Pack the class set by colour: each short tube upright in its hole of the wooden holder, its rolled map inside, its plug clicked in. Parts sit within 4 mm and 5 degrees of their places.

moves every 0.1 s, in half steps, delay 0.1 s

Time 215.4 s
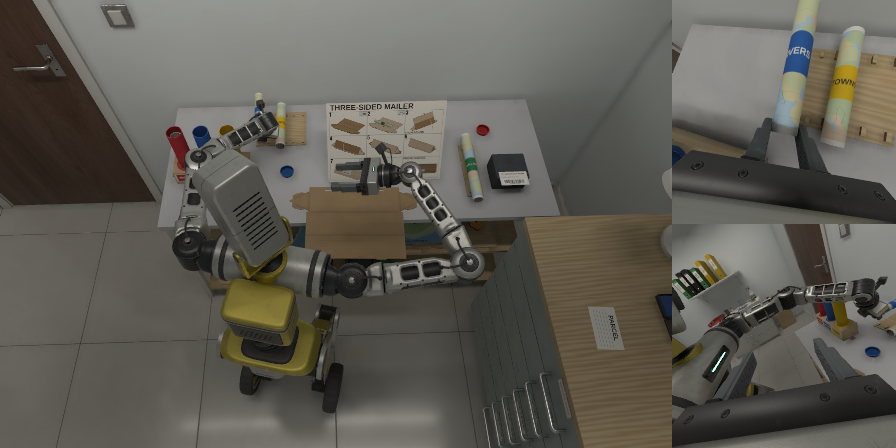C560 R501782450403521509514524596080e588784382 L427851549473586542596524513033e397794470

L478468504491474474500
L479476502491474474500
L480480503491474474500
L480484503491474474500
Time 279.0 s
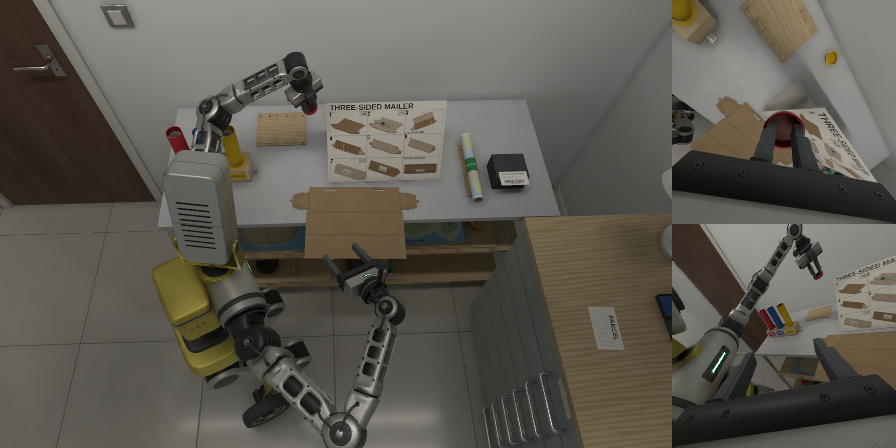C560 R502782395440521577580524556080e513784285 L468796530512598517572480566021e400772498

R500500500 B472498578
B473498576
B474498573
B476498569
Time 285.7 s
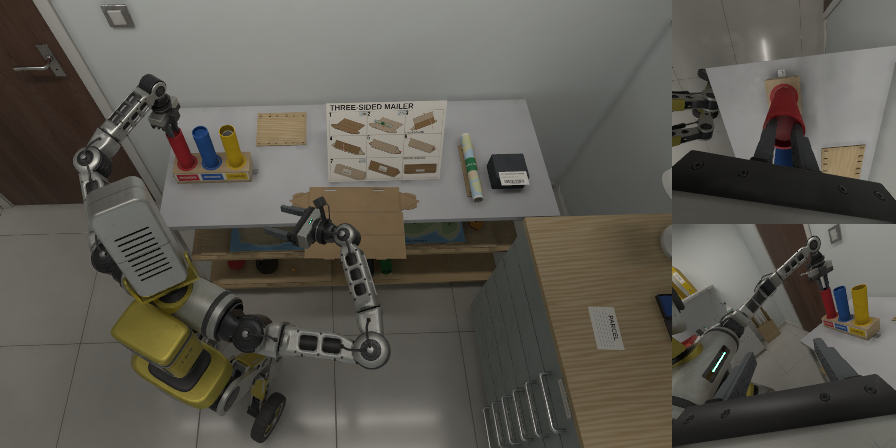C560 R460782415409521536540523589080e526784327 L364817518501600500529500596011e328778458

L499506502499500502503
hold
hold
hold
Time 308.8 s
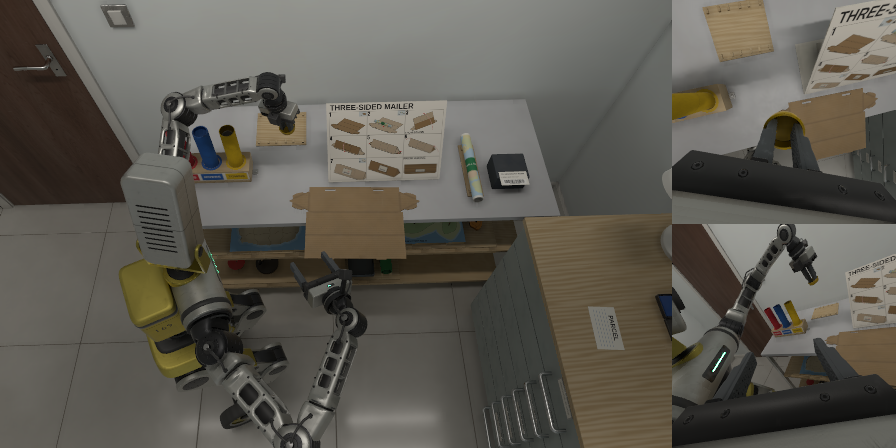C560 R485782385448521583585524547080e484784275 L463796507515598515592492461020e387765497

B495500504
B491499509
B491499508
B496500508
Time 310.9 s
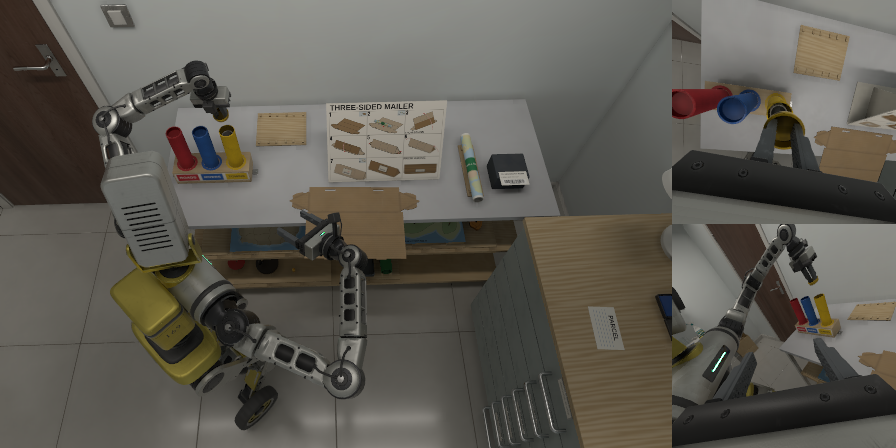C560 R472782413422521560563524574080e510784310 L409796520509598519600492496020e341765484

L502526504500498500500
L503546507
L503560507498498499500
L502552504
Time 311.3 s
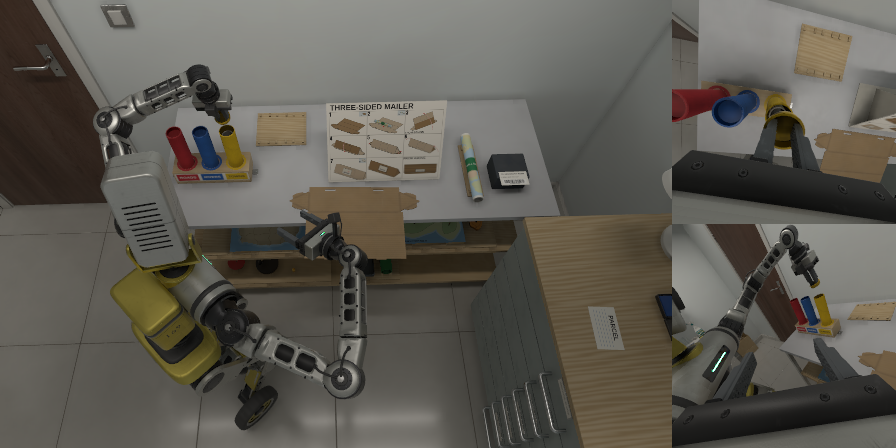C560 R472782413422521560563524574080e510784310 L410803521508598519600492497020e340769485

L500534500
L498526499
L498526499
L501520498
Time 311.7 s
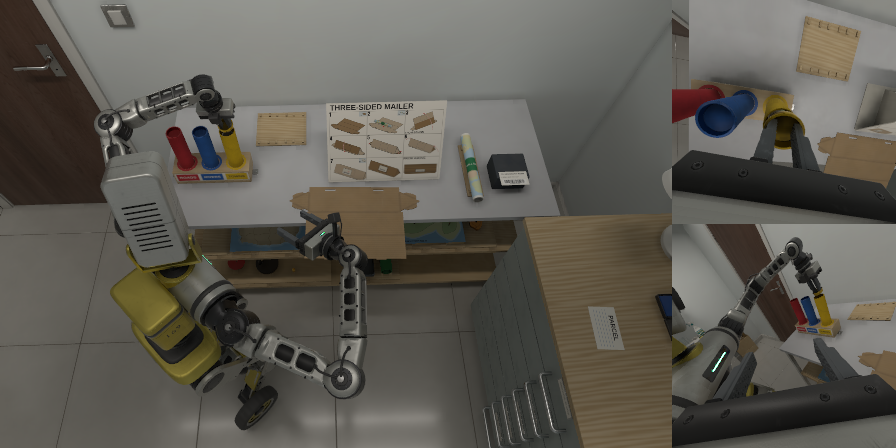C560 R472782413422521560563524574080e510784310 L409811521509598518600492497020e338771486

L500510497
L496506495
L496504492
L496502492
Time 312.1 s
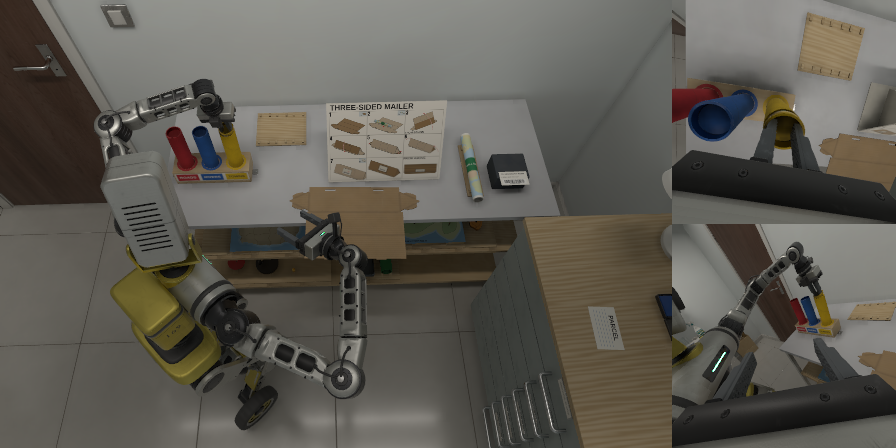C560 R472782413422521560563524574080e510784310 L409814520509598519600492497020e337772486

L497500493
L500502497497500500500
L500506500492500504500
L502508501484500508500
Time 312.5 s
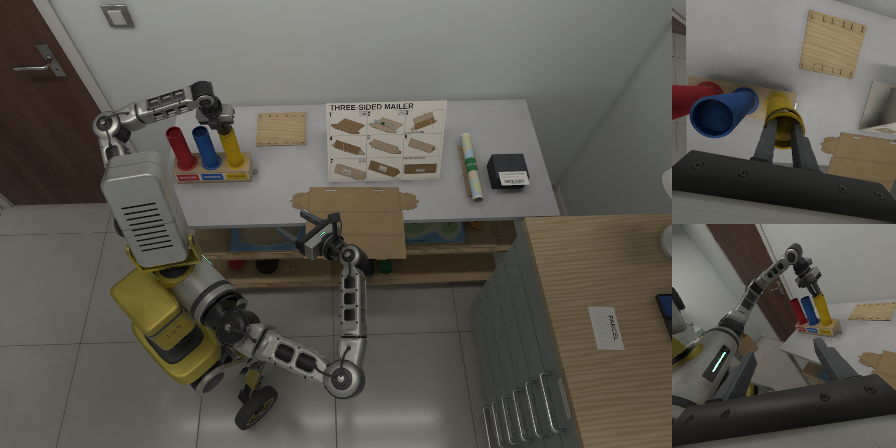C560 R472782413422521560563524574080e510784310 L409814519508598517600492498020e338772486

L502506504479500509500e533486506
L502508504480500510500
L502510504484500508500
L500510503
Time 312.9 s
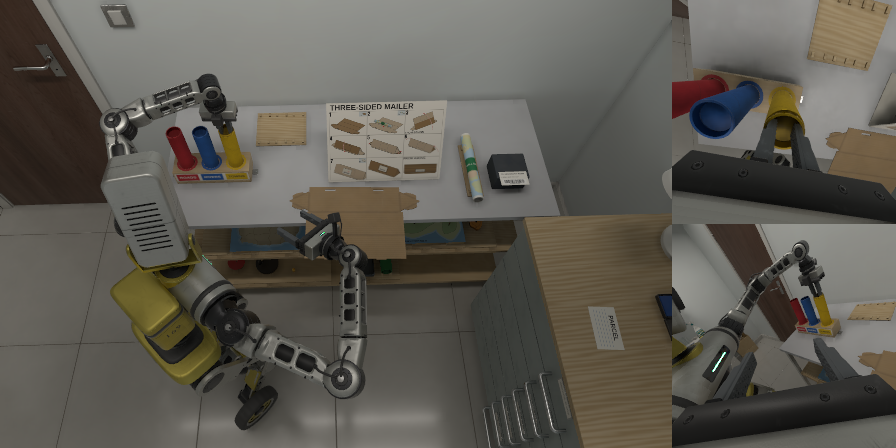C560 R472782413422521560563524574080e510784310 L409816520501600503600499498020e345771487

L500508500497500500500
hold
hold
hold
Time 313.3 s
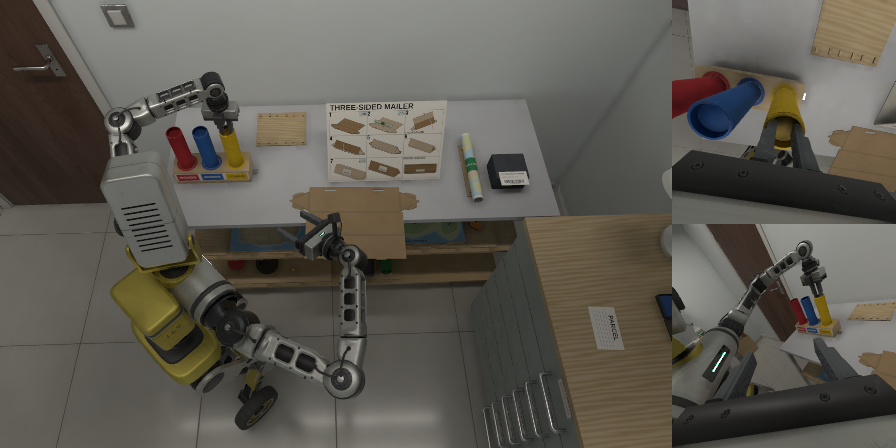C560 R472782413422521560563523574080e510784310 L409817520500600500600500498020e345771487

L500516500
L500526500
L497534500
L497542500
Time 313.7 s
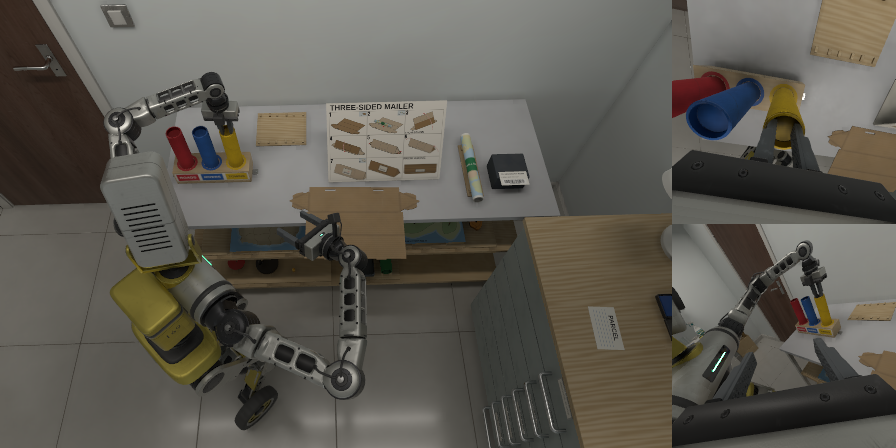C560 R472782413422521560563523574080e510784310 L409817520501600501600499498020e345771488

L499544502
hold
L497546500
L497542500
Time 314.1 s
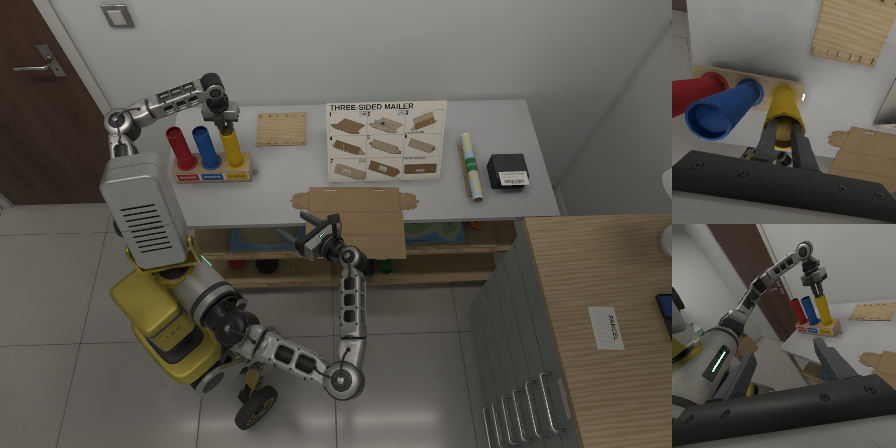C560 R471782412422521560563523574080e510784310 L409817520501600501600499498020e345771488

L497532500
L497518500
L497508500
L497500500
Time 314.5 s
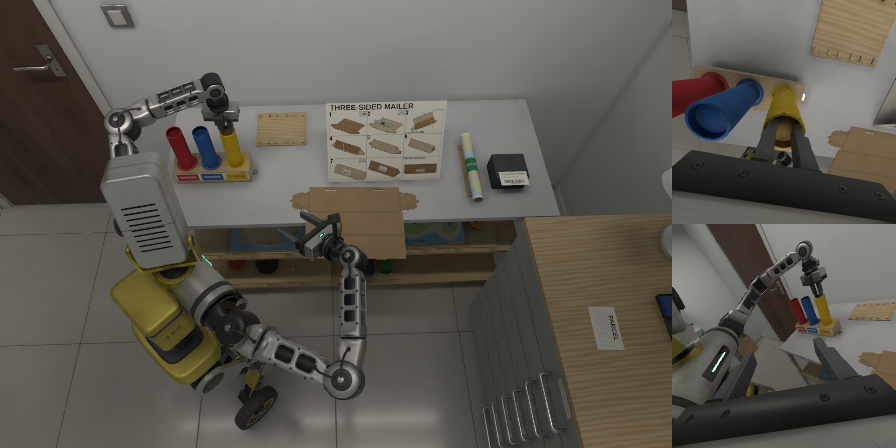C560 R472782413422521560563524574080e510785310 L409817520501600501600499498020e345771488

L498494499
L498490499
hold
hold
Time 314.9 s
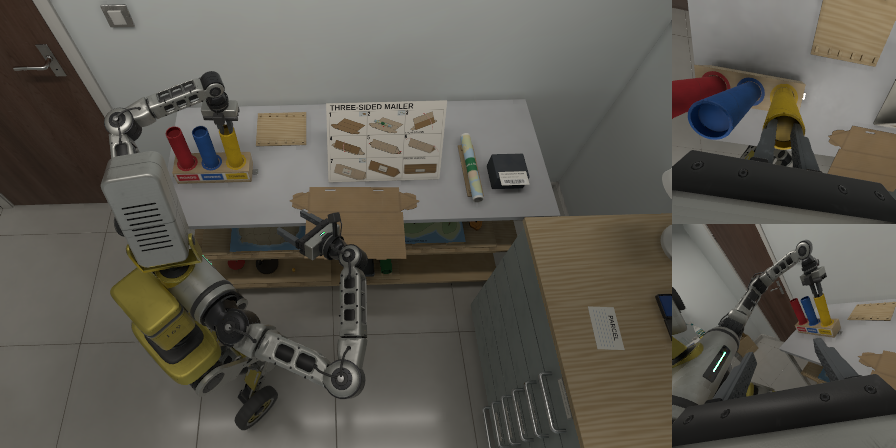C560 R472782413422521560563524574080e510784310 L409816520500600500600500498020e345771488

hold
L500504500
L500510500
L500510500
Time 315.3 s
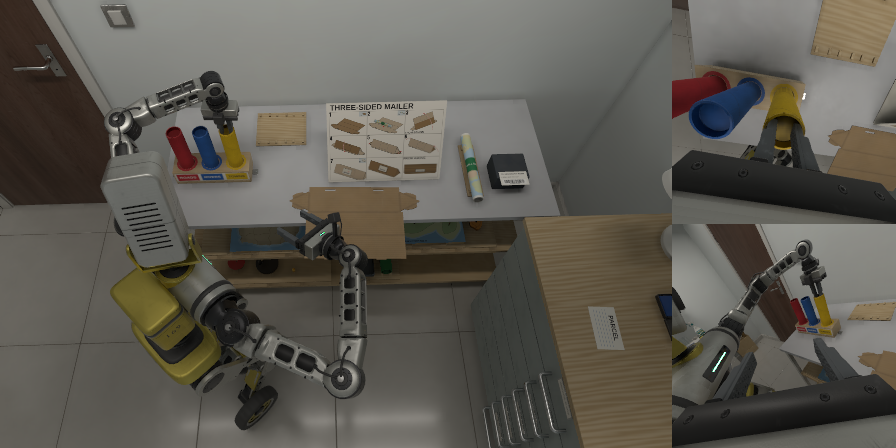C560 R472782413422521560563524574080e510784310 L409817520500600500600500498020e345771488

L500506500
L499504502500500500491
hold
L500506500499500502503
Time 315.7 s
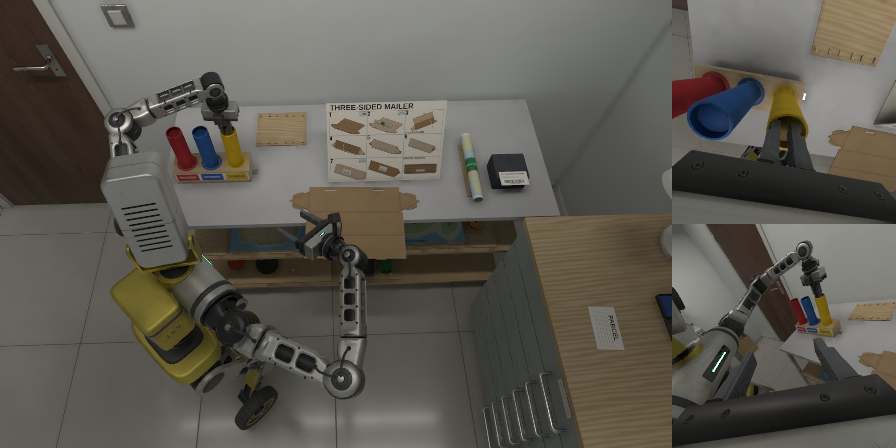C560 R472782413422521560563523574080e510784310 L409817520501600500600499498011e345771488

hold
hold
hold
L499496502
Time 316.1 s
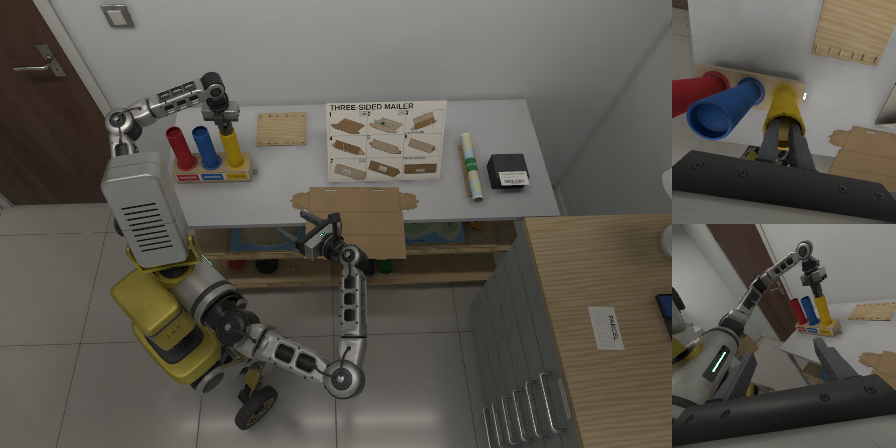C560 R472782413422521560563524574080e510784310 L409817520500600500600500498014e345771488

L498482499
L496462492e497480493
L491448479501500498540
L479452453500500500540
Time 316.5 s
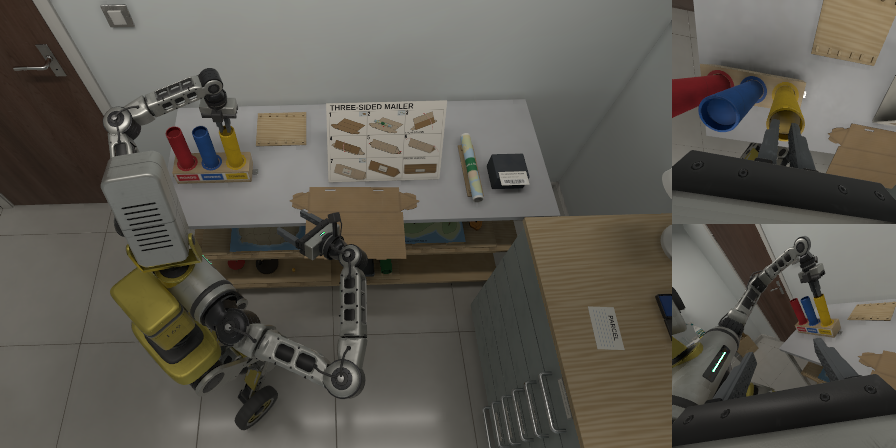C560 R472782413422521560563524574080e510784310 L408810518500600500600500498016e344768486

L468464431500500500540
L464472420500500500540
L462476419500500500540
L466480427499500502524
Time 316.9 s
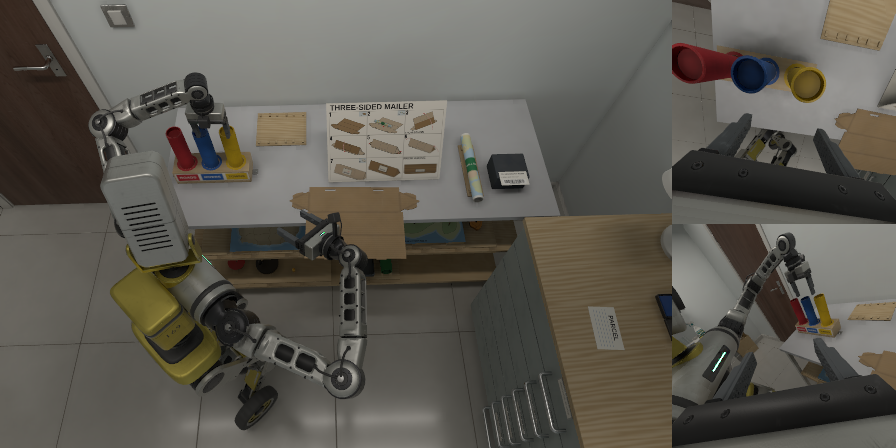C560 R472782413422521560563524574080e510784310 L400803501500600501600500498096e334769483

L471484437
L480490456e477500488
L487494474
L494498488
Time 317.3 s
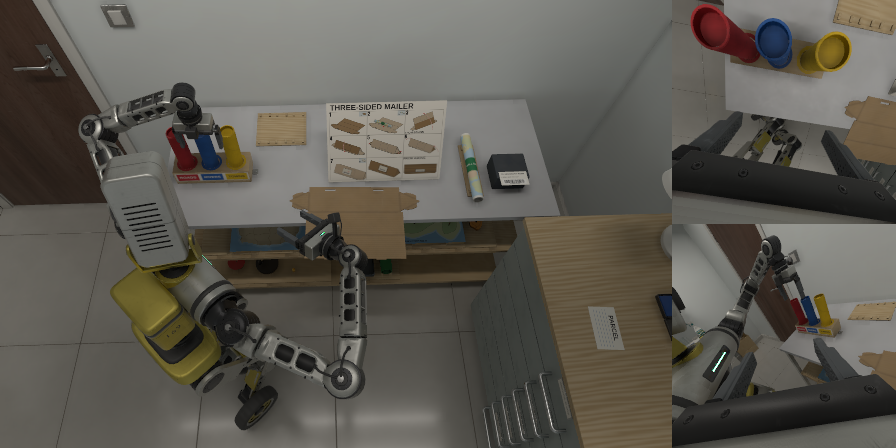C560 R472782413422521560563524574080e510785310 L395800491500600500600500498110e329770481

L500500497
hold
hold
hold
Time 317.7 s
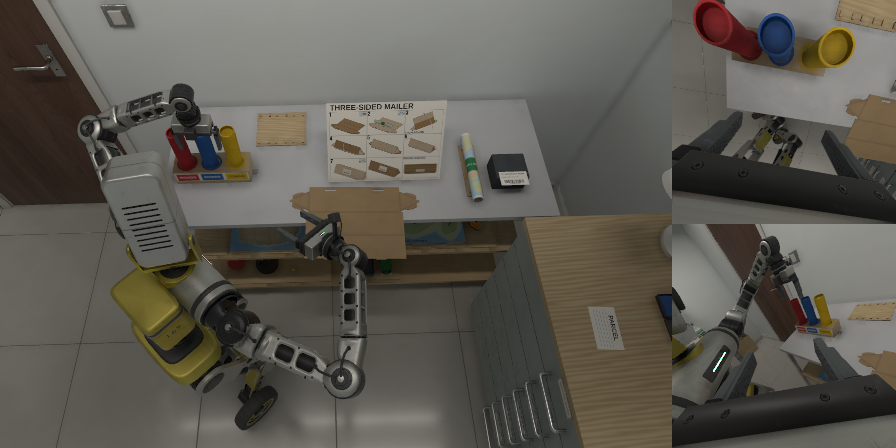C560 R472782413422521560563524574080e510784310 L395800490500600500600500498110e329770481

hold
hold
hold
hold
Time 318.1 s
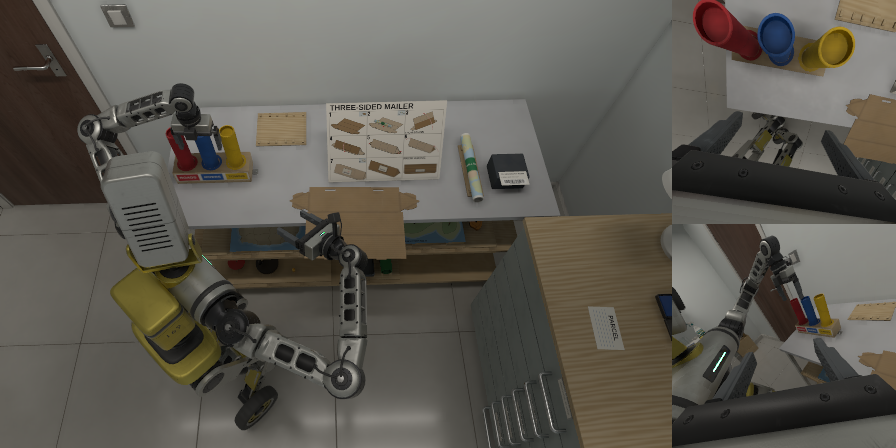C560 R472782413422521560563524574080e510784310 L395800490500600500600500498110e329770481

hold
hold
hold
hold
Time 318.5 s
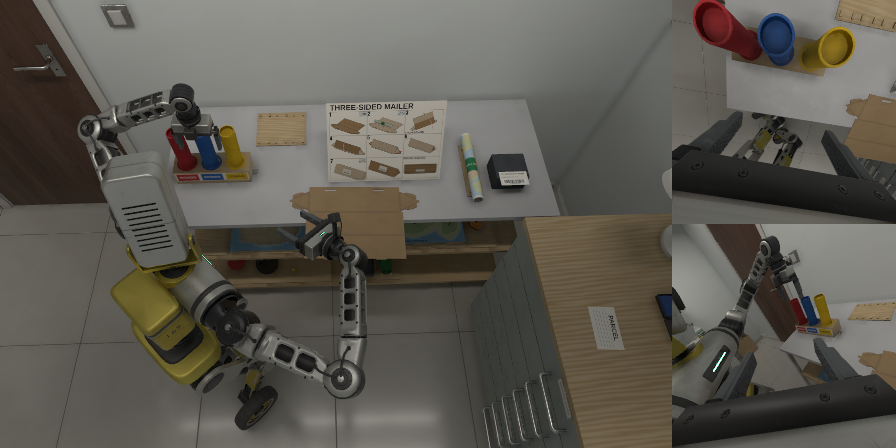C560 R472782413422521560563524574080e510784310 L395800490500600500600500498110e329770481

done
